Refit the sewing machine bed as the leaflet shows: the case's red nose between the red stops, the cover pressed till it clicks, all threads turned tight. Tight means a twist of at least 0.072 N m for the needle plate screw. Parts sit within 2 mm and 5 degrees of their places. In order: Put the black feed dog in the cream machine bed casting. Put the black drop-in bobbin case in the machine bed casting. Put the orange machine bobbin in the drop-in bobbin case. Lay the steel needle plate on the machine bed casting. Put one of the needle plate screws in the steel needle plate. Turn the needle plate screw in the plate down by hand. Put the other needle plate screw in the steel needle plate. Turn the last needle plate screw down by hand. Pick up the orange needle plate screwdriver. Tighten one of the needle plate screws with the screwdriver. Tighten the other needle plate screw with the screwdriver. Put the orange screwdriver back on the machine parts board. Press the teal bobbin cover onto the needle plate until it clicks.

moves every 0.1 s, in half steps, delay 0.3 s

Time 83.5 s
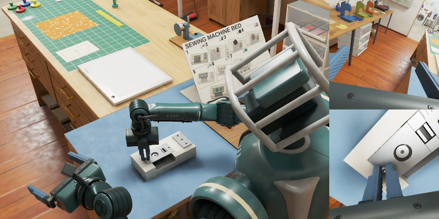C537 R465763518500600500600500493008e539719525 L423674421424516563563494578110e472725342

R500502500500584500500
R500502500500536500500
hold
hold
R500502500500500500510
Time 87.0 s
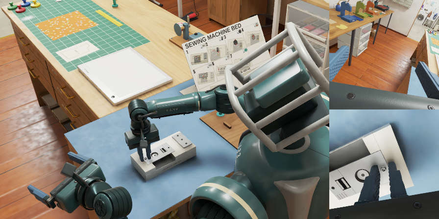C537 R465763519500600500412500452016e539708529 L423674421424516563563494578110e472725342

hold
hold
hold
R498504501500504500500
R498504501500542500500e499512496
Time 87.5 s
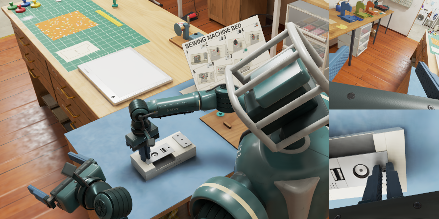C537 R465763518500600500422500438008e540708530 L423674421424516563563494578110e472725342

R498504501500590500500
R500504500500618500500
R499504498500626500500
R499504498500626500500
R499504498500628500500
R499504498500628500500
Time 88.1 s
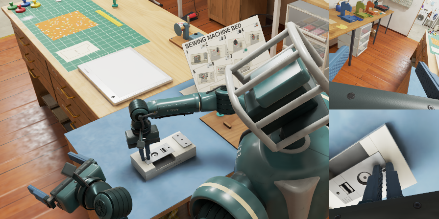C537 R465763518500600500401500484008e540710529 L423674421424516563563494578110e472725342

R499504498500626500500e499518493
R499504498500628500500
R500504500500628500500
R500502500500626500500
R500502500500626500500
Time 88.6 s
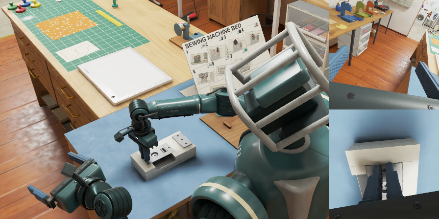C537 R465763518500600500443500582008e540712528 L423674421424516563563494578110e472725342

R499502498500628500500
R499502498500628500500
R499502498500626500500e498520488
R500502500500626500500
R500502500500626500500
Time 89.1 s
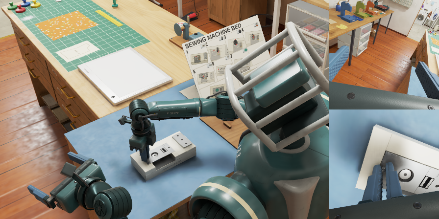C537 R465763518500600500549500587008e540715527 L423674421424516563563494578110e472725342

R500502500500626500500
R499502498500626500500
R499502498500626500500
R499504498500626500500e497520484
R500504500500622500500
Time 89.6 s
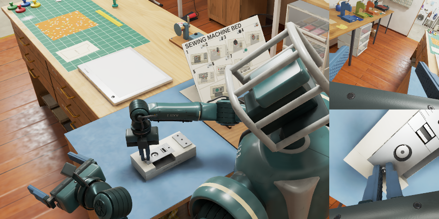C537 R465763518500600500600500493008e539719525 L423674421424516563563494578110e472725342

R500504500500584500500
R500504500500536500500
hold
hold
R500500500
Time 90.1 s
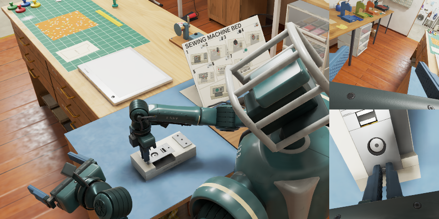C537 R466763518500600500547500412008e539723522 L423674421424516563563494578110e472725342

hold
hold
hold
R500500500500500500510
R500500500500500500508
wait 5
R500500500500470500500
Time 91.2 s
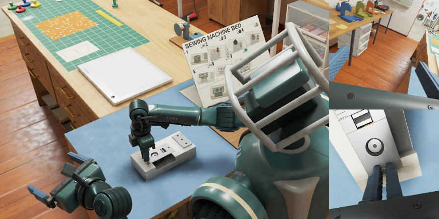C537 R466763518500600500543500410008e539723522 L423674421424516563563494578110e472725342

R500500500497422500500
R500500500497388500500
R500500500500376500500
R499502498501376502500
R500502500500376500500
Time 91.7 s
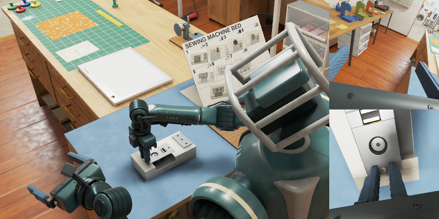C537 R465763518501600500564500423016e539722523 L423674421424516563563494578110e472725342

R500500500500376500500
R500500500500376500500
R499502498498374501500e502492506
R500502500498376501500
R500502500500376500500
